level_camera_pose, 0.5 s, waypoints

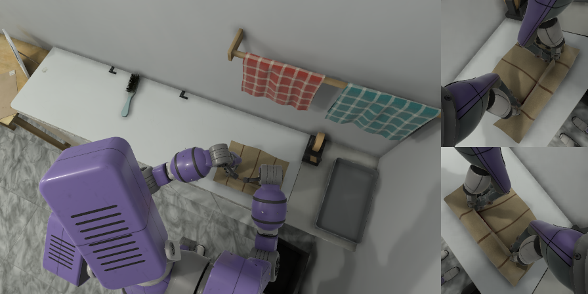R 77 1130 260, -3 90 -43, 7 43 90, 0, tips 12 43 124, 23 51 126, 4 55 125, -12 47 122. L -59 1130 319, -29 90 -31, -61 -43 -67, 0, tips 15 -41 125, 22 -49 125, 4 -50 127, -12 -55 121. Base. Camera 1965, -8 93 36, 100 8 0
R519782315497590457507543590000t500500500i500500500m500500500r500500500 L485782330471590469439457433000t500500500i500500500m500500500r500500500 B500500500

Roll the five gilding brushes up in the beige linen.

R520782316497590457507543590000t504514495i497488495m500498499r500501500 L486783330471591469439457433000t502483494i498509497m500507496
